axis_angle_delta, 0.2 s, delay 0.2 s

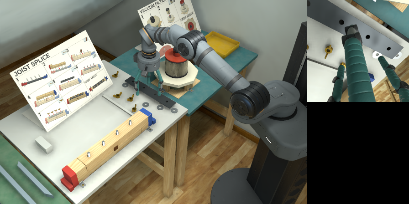R 416 -437 66, 3 1 -100, -99 -16 -3, 101. Base. Camera 820 678 1107, -26 -68 -69, -93 37 -1

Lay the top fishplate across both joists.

position: -2.9 -4.4 -1.5; rotation: -0.08 0.11 0.99 17.5
base: 0.0 0.0 0.0
